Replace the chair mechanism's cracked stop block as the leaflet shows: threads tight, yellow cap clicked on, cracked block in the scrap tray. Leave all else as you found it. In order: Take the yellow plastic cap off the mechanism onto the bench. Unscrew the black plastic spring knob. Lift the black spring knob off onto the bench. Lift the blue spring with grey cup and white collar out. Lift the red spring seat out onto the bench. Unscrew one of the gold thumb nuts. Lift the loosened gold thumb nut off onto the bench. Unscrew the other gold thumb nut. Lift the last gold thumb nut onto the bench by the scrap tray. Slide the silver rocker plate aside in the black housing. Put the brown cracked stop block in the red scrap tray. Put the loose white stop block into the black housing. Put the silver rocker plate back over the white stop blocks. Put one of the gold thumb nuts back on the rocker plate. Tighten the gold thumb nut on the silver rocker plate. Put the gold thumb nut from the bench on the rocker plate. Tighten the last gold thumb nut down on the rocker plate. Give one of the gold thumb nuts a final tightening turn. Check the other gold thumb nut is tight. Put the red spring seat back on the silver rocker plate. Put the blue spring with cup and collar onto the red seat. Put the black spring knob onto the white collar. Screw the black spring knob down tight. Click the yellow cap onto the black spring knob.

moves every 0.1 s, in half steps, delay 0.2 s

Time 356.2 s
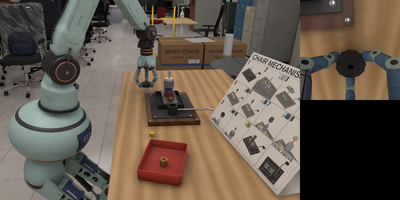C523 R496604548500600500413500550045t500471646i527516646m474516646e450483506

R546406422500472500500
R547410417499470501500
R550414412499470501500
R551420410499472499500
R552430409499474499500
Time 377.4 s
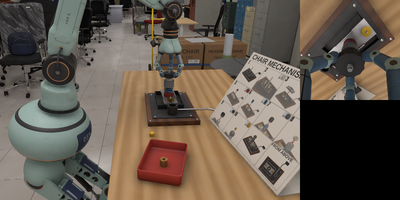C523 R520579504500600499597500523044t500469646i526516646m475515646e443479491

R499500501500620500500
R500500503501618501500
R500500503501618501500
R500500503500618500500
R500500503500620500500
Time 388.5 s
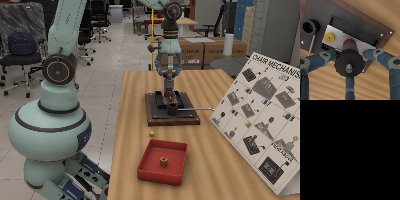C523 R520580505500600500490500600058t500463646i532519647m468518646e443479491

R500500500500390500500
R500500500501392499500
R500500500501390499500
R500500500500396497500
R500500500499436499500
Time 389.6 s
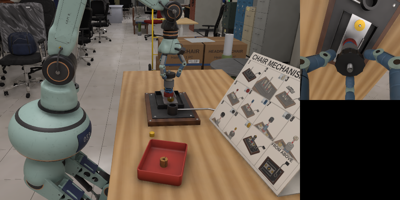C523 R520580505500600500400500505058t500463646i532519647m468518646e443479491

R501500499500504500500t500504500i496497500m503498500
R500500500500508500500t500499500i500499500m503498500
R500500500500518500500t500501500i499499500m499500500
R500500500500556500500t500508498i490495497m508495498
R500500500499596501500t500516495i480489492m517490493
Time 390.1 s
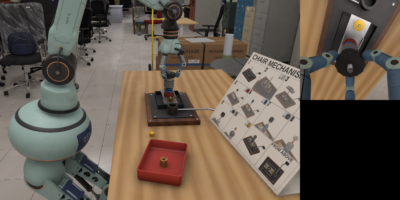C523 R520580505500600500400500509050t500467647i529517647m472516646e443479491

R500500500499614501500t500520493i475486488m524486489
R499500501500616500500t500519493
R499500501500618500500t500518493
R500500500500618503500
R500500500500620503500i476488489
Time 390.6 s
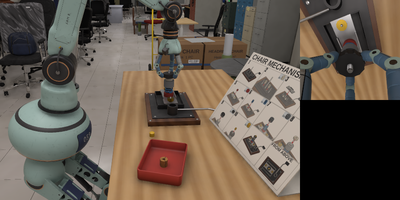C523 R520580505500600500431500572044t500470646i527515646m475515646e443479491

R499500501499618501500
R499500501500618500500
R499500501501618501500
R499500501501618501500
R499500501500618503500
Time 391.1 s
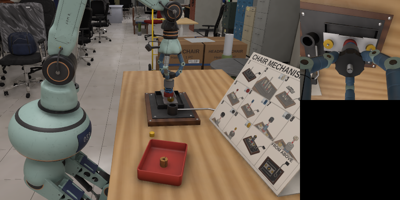C523 R520580504501600500544500590044t500470646i526515646m474515646e443479491

R499500501499620501500
R499500501500618500500
R499498501500618500500
R499500501501616501500
R500500503501618501500
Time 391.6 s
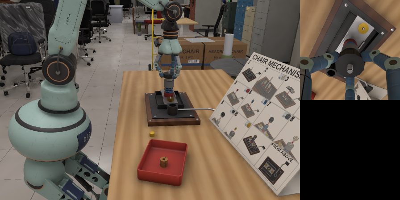C523 R520580504500600499600500501044t500470646i526515646m474515646e443479491

R500498503501618501500
R500500503500620500500
R500500503500620500500
R500498503500618500500
R501500501501618501500
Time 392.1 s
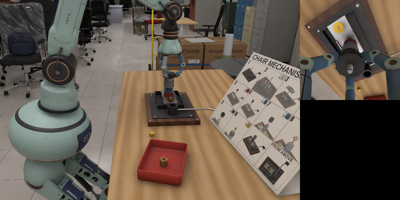C523 R520580504500600500546500411044t500470646i526515646m474515646e443479491

R501500501501618501500
R500498500499618501500
R500500500499618501500
R500500500500612500500
R500498500500570500500
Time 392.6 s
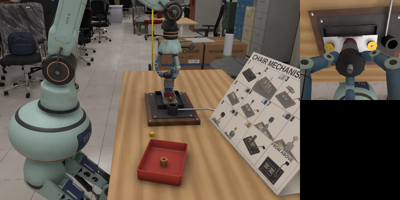C523 R520580504500600500442500419044t500470646i527515646m475515646e443479491

R500498500500524500500
R500500500500504500500
hold
Rt500514495i482490492m517490492
R500498500500498500500t500505499i494497498m506496498
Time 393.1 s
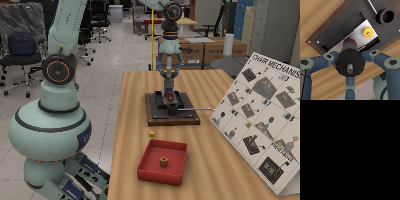C523 R520580505500600500408500460044t500470646i527515646m475515646e443479491

R499498501500488500500t500499500i501500500m499500500
R499500501500450500500t500497500i503501500m498502500
R500500500501412499500t500495500i504502500m496503500
R500500500501394499500t500495500i504503500m495503500
R500500500500390500500t500496500i504503500
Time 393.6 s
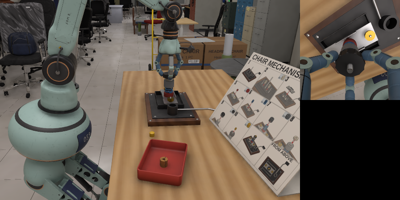C523 R520580505500600500422500438050t500467646i529516646m472516646e443479491

R500500500500390500500t500498500i502501500
R500500500501388499500
R500500500501388499500
R500500500501390499500
R500500500500390500500i499500500
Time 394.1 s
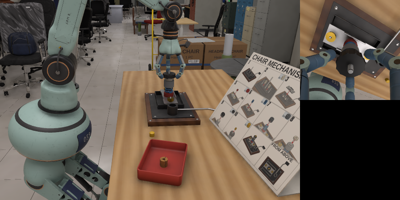C523 R520580505500600500513500401059t500462646i533519646m468519646e443479491

R500500500500388500500
R500500500501390499500
R500500500501390499500
R500500500500392500500
R501500501500388500500
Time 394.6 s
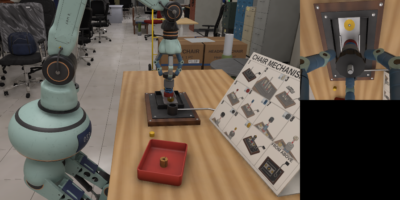C523 R520580505500600500592500460059t500462646i532519646m468519646e443479491

R501500501501390499500
R500500500501390499500
R499500499499388499500
R500500500499390499500
R500500500501390499500
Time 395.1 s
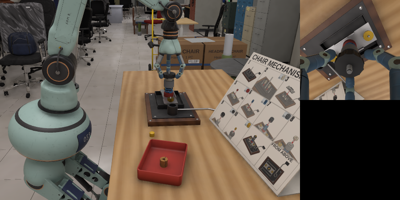C523 R520580505500600500581500559059t500462646i532519646m468519646e443479491

R500500500501390499500
R500500500500388500500
R500500500500390500500
R500500500500390500500
R500500500501388499500
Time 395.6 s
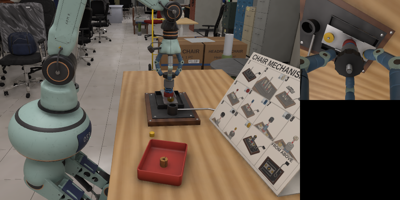C523 R520580505500600500501500600059t500462646i532519646m468519646e443479491

R500500500501390499500
R500500500500390497500
R500500500500390497500
R500500500500396500500
R500500500500436500500
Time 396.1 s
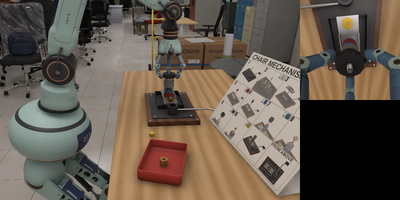C523 R520580505500600500410500543059t500462646i532519646m468519646e443479491

hold
R500500500500496500500
hold
hold
R500500500500502500500t500505500i496498500m504498500
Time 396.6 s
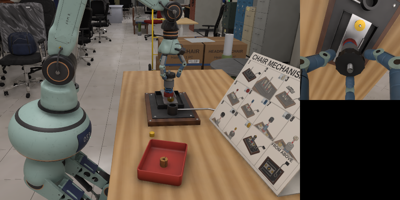C523 R520580505500600500400500505059t500462646i532519646m468519646e443479491

R499500499500504500500
R499500499500504500500i496498500
R500500500500504500500t500505500i496498500m503498500
R500500500500508500500t500499500i496498500m503498500
R500500500500518500500t500499500i501500500m503498500
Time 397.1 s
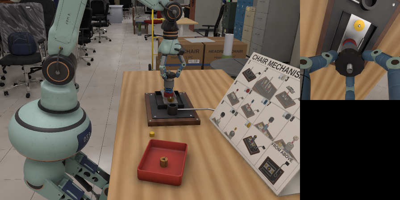C523 R520580505500600500400500507051t500467646i529517646m471517646e443479491

R500500500500556500500m503498501
R500500500500596500500t500506499i494497498m504497499
R500500500499616501500t500514496i483491494m513491494
R500500500499620501500t500521493i475486489m522486489
R500500500499620501500t500521492i475486489m523485488
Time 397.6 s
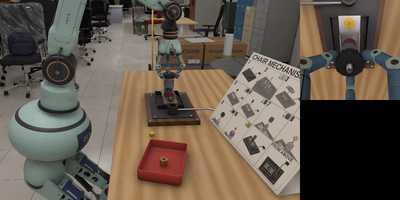C523 R520580505500600500417500555048t500467647i528516646m474516647e443479491

R500500500500620500500
R500500500500622500500i477486489m523486488
R500498500500620503500
R500498500500620503500m524486488
R500500500500618500500
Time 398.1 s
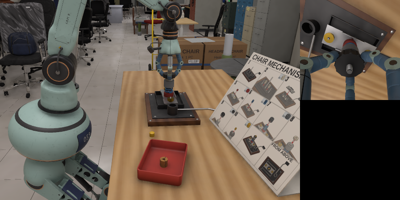C523 R520580505501600500502500600045t500469646i526516646m474515646e443479491

R497500500500618500500
R497498500500622503500
R499498501500618503500
R499500501499614501500
R499498501500586500500
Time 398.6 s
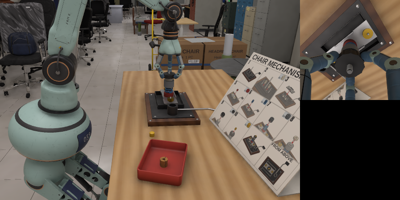C523 R520580505500600500595500531045t500469646i526516646m474516646e443479491

R499498501500558500500
R499498501500544500500
R499498501501540501500
R499498501501540501500
R499498501500540500500
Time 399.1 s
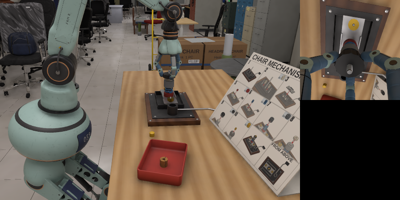C523 R520580504500600500594500466045t500469646i526516646m474516646e443479491

R499498501500542500500
R499498501500542500500i478485488
R499498501501542501500
R499498501501540501500
R499498501500540500500
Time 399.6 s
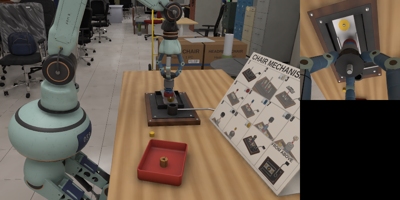C523 R520580504500600500574499433045t500469646i526515646m474516646e443479491

R499498501500540500500
R499498501501542501500
R500498503501540501500
R500498503500540500500
R500498503500542500500
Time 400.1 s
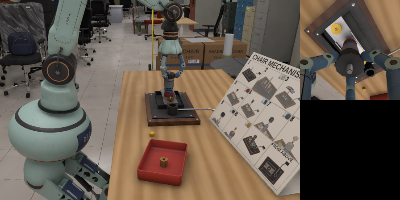C523 R520580504500600500543500410045t500469646i527515646m475516646e443479491

R500498503500542500500
R500498503500540500500
R500498503500540500500
R500498503501540501500
R500498503501542501500
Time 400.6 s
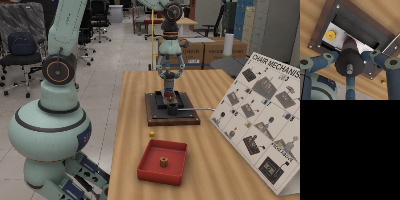C523 R520580504500600500507500400045t500469646i527515646m475516646e443479491

R500498503500542500500
R500498503500540500500i477485489m522484488
R500498503500540500500
R500498503500542500500
R500498503500542500500
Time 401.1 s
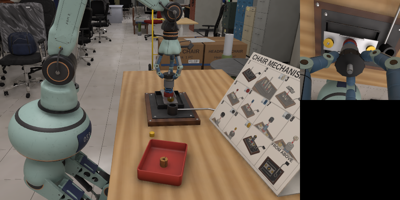C523 R520580504500600500469500405045t500469646i527515646m475516646e443479491

R500498503500540500500
R501498501501540499500
R501498501501530499500i476486489
R501498501500520500500
R501498501501514501500
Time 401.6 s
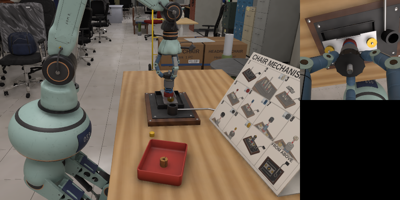C523 R520580504500600500436500423045t500469646i527515646m475516646e443479491

R501498501501514501500
R500500500500496500500i475487489m521483489
R500500500499490499500
hold
hold
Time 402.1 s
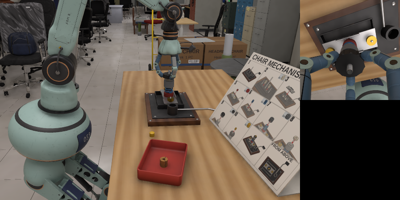C523 R520580504500600500431500428045t500469646i527515646m475516646e443479491

hold
R500500500500522500500
R500500500500544500500
R500500500500550500500
R500500500501548501500
R500500500500530500500
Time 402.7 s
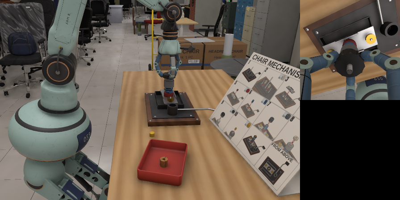C523 R520580504500600499422500438045t500469646i527515646m475516646e443479491

R500500500500512500500
Ri475488489m520481488
hold
Rt500516494i480492492m516487492
Rt500505498i493497498m505495498
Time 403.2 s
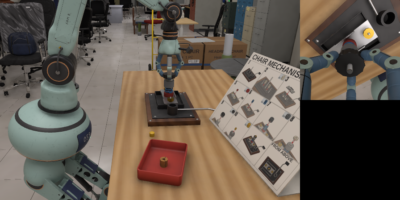C523 R520580505500600499410500456046t500468646i528514646m476517646e443479491

R501500499500500500500t500499500i501500500m499501500
Rt500497500i502501500m497501500
R501498499500500500500t500496500i504502500m496502500
R500486500i503502500
R500472500
R499460501i501502500m497500500
R499452499500496500500m497500500
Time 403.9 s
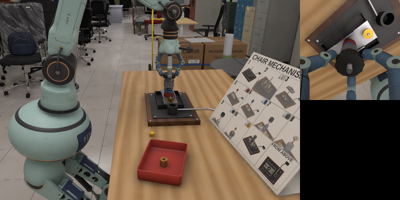C523 R520579504500600499410500456054t500464646i532516646m472520646e442479491

R495450482500486500500i500502500m497499500
R488460461501476501500
R481482431500462500500
R473508407500448500500t500499500m499500500
R467530396500438500500
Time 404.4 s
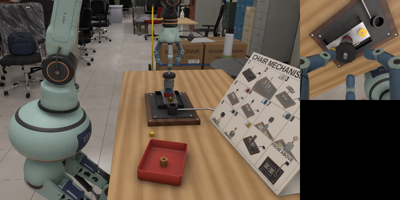C523 R519568500500600500415500447058t500463646i532518646m469519646e437477490

R469544394499430499500
R469552394499426499500
R469556397499426499500
R470562399497424500500
R472564403497428500500
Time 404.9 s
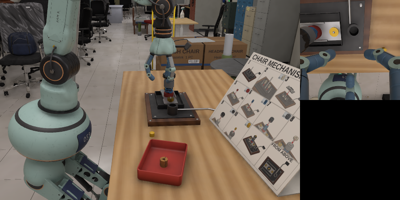C523 R510575474500600501458501409059t500462646i532519646m468519646e433476488

R473570407499432499500
R473574416499438499500
R479570435496452499500
R487558459497468500500
R494542480497482500500
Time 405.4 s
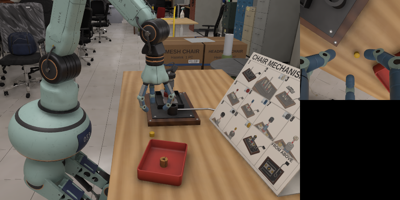C523 R503593448500600501522501402059t500462646i532519646m468519646e441479482

R498526493
R500512500
hold
hold
R499520499t500505500i495497500m504497500
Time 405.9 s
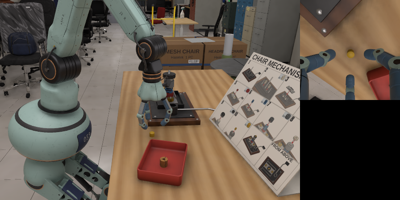C523 R501603442500600500537500407059t500462646i532519646m468519646e447482478

R500542497t500512500i490494500m509494500
R501546496t500503500i499499500m501499500
R500538497t500506498i492496497m508496498
R499522499t500504500i496498500m503498500
Rt500504501i497498501m503498501
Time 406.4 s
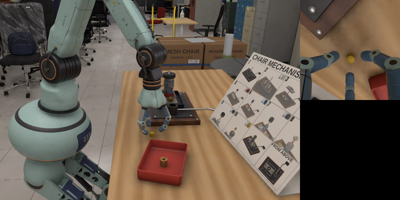C523 R501610442500600500536500407044t500470646i526515647m473515646e451484475

R500500500t500502501i499499501m502499501
Rt500505498i492496497m508495497
Rt500505500i495498500m504498500
Rm503498501
Rt500502501i499499502m501500502
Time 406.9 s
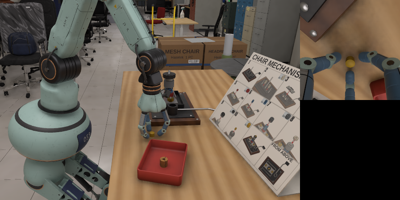C523 R501613441500600500536500407035t500474646i522512646m478513646e453485474

Rt500504501i497498501m503498501
Rt500505500i496497500m504498500
Rt500505500i495497500m505497500
Rt500506500i495497500m505497500
Rt500505500i495497500m505497500
